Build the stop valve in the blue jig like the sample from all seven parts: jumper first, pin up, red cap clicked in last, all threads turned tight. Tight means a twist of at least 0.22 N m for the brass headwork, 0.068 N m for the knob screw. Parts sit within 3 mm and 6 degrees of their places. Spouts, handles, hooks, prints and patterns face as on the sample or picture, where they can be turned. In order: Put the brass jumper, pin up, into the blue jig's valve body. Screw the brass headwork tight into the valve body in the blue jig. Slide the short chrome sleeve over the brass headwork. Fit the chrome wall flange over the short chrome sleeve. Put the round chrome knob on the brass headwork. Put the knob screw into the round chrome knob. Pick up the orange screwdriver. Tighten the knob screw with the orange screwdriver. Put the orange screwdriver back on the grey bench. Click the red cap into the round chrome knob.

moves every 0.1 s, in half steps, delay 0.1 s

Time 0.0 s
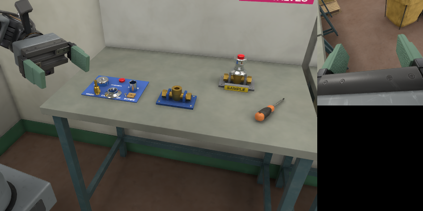C535 R453566373576519438438492422094e387521331

hold
B504500495
B514500482
B528499464
B541498447
B550497437
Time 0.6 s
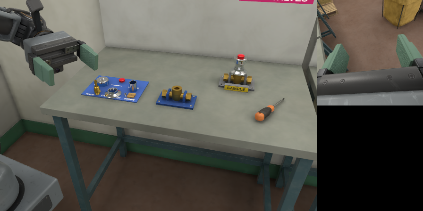C535 R460566376570519431431492428094e392521340

R503500500 B553497434
B552497436
B548497442
B540498452
B527499468
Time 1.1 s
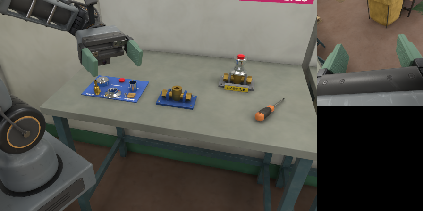C535 R481566381552519417417491446094e406521362

B513500485
R496500498
hold
hold
hold
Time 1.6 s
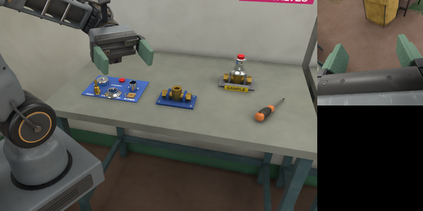C535 R484566382550519416415491448094e408521365

hold
R498506511501498502460
R496514525502494503460
R493524548505490504460
R491534567506486505500
R489544588508480507500
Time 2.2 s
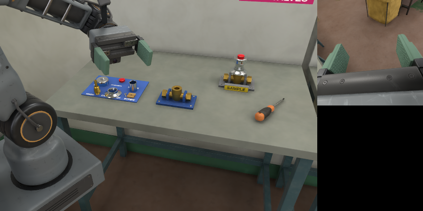C535 R482570389554523419418491443090e413520368

R486550601512478509460
R484554605512478509460
R484554605510478510460
R484554605510476510461
R484552605511478512500
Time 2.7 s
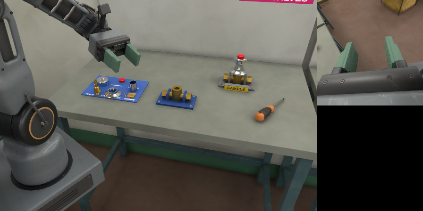C535 R478583416566533433432491427045e421519384

R485552606511478512500
R485552606510478510500
R483552608510478510500
R483554608511478512500
R483554608511478512500
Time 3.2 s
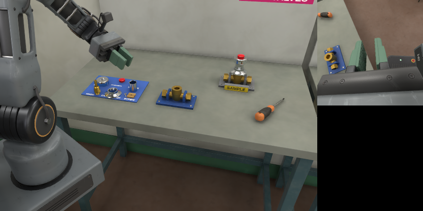C535 R473597444574545450448492415020e423524403

R482552606510478510500
R482552606508478511500
R483552608510478513500
R483552608510478513500
R481552607510478513500
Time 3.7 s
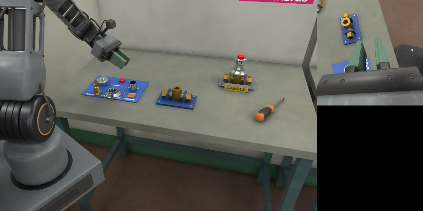C535 R467613474576558471468495405020e422532421

R481552607508478511500
R481550604508480511500
R485546596508482511500
R487540582507484510500
R490528560506488508500
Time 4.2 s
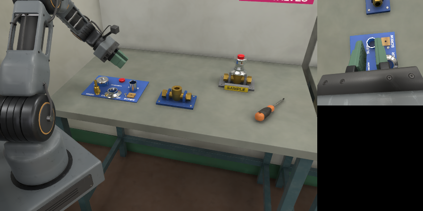C535 R462625498574566486483498402020e421545435

R493518538504492505500
R499508518
hold
hold
hold
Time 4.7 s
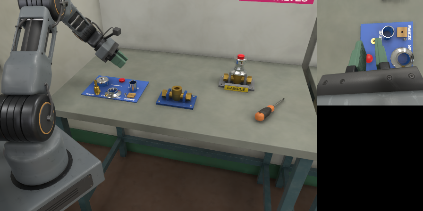C535 R461628505573568491487500401020e421548438

R504508499
R510520497
R521536494500498500500
R528548494
R531552494
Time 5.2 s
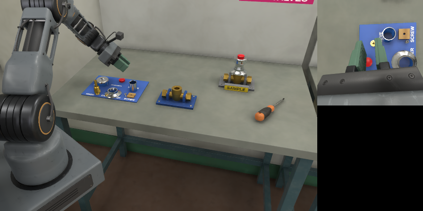C535 R465637504573568491488500401020e423550439

R529550496
R525540496
R518530497
R510518497
R506508498
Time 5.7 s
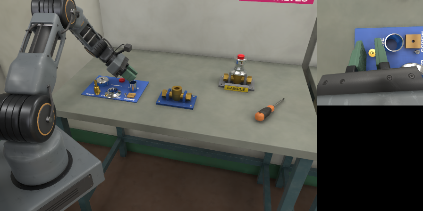C535 R470645503573568491488500401020e426555443

R504504499
hold
R500500500
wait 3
R500500500500500500486
hold
hold
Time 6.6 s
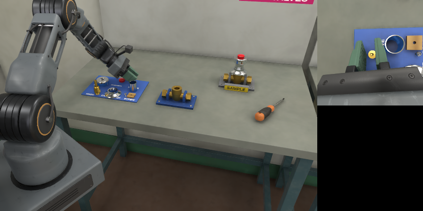C535 R471645503573568491488500401020e426555443

hold
hold
R500500500500500500497
hold
hold
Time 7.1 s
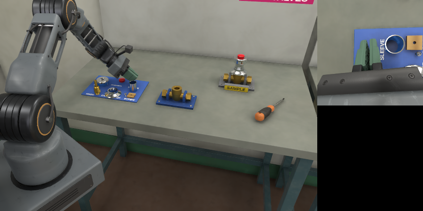C535 R471645503573568491488500401004e426555443

R500500500500500500506
hold
hold
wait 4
R500496500
R500490500
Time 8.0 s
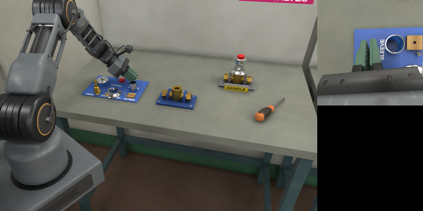C535 R471645503573568491488500401004e426555443

R502482499
R505476496
R517466490500498500500
R533462480502494499500
R553458470503490500500
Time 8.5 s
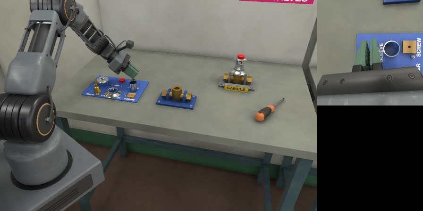C535 R475637500573568494491501400004e428550439

R570460463502486499500
R582464456500484500500
R586470451500482500500
R587476449500482500500
R587482452499482498500
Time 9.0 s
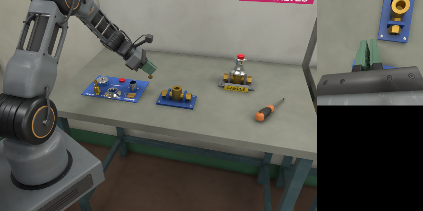C535 R495629489573569505505501400004e437539426

R579488458499484498500
R565494464499486498500
R547498472499490498500
R530500483499492498500
R514500492
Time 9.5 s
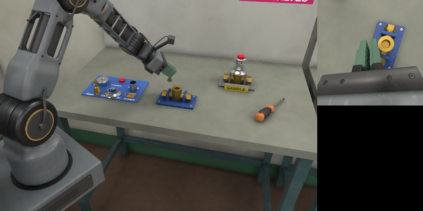C535 R511628481572568513517500401004e443536420

hold
hold
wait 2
R502500496
R507502490
R516506481
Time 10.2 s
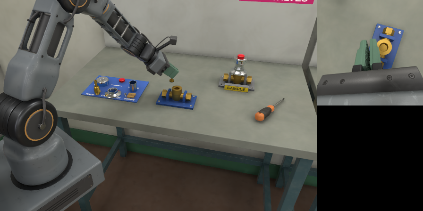C535 R512628480572568513518500402004e444536419

R521508474
R518510474
R513510480
R509508488
R504506495
